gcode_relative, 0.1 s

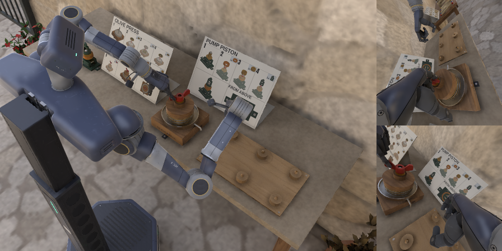R 500 -329 200, -8 15 -98, 87 49 0, 28, tips 16 17 106, 16 77 108, 6 44 74, -10 40 66, -22 39 59. L 437 -24 192, 15 7 -99, -42 91 0, 66, tips 15 7 125, 15 -105 124, 6 -43 74, -10 -40 66, -21 -40 59. Base. Camera -343 -845 1315, 49 42 -76, 65 -76 0

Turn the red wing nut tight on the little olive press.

T1 G91 G1 X-0.2 Y-0.3 Z0.0 A0.0 B0.0 C0.0 S28.4
T2 G91 G1 X1.1 Y2.2 Z0.0 A0.0 B0.0 C0.0 S51.3
